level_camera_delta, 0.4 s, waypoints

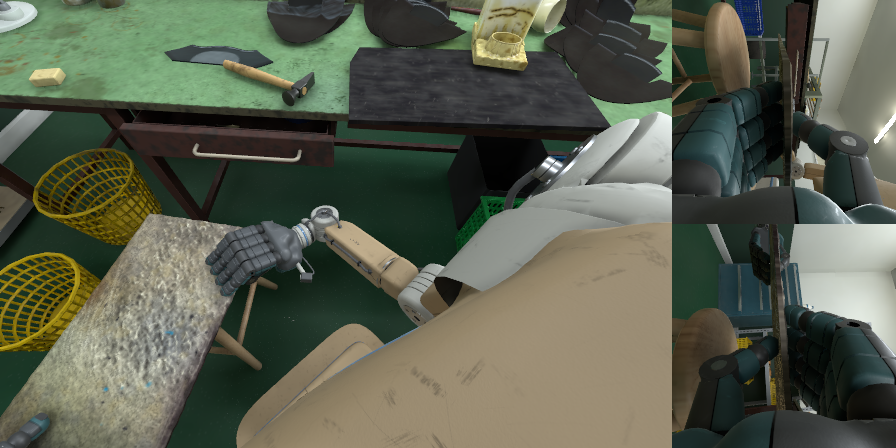R -240 574 223, -81 -12 -57, 8 -99 9, 2, tips 0 -18 179, 43 9 183, 14 9 183, -14 9 183, -43 9 183. L -488 575 -54, 31 -2 95, -2 -100 -2, 2, tips 0 17 179, 43 -10 183, 14 -10 183, -14 -10 183, -43 -10 183. Camera 1158, 0 85 53, 100 -1 0

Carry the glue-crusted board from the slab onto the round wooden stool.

R499579501502500501498t500523490i500489495m500490495r500491496l500490495 L499579503501500501498t500477488i500511496m500511496r500511496l500511496
